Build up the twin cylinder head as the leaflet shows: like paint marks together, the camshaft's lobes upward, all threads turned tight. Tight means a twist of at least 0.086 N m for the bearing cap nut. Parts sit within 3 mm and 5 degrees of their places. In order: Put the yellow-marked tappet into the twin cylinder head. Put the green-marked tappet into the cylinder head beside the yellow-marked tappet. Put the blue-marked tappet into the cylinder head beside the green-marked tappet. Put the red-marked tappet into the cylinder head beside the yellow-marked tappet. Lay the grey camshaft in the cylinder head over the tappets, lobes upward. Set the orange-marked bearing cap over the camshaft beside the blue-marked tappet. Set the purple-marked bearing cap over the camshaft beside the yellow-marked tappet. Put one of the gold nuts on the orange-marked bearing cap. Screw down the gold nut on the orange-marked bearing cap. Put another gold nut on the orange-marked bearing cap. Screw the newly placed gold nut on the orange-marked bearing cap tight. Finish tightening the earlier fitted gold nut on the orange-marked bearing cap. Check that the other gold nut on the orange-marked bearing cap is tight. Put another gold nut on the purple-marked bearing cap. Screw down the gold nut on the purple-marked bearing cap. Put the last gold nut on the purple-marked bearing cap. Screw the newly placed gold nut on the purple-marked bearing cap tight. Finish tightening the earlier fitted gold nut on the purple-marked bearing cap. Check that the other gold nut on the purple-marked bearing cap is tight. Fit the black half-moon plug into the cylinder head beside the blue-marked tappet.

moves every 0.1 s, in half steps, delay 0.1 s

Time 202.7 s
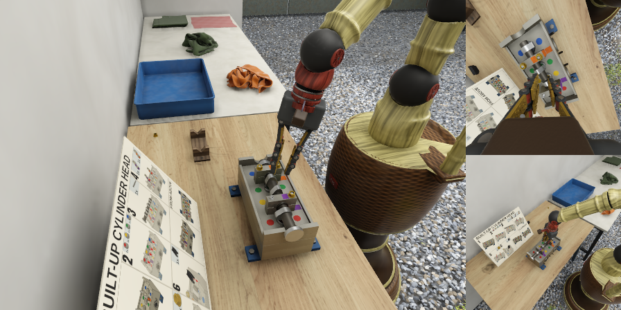C539 R532620387480598491596517476023e619496439

R469490587507444537500
R470490591515444534500
R470490594523444528503
R469488597530444520500
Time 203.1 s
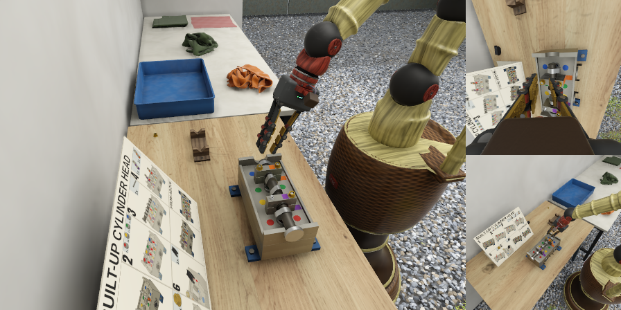C539 R526618406462591485590541518027e630495448

R468490598536444516500
R468490598538444512500
R469490600540444510504
R469488600539444509500
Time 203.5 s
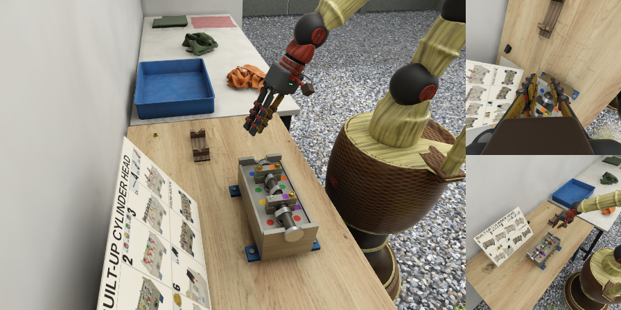C539 R519616425458590490568539562030e632494450

R470490598540446508500
R469490600541446505500
R469490600541446505500
R469490600541444502500
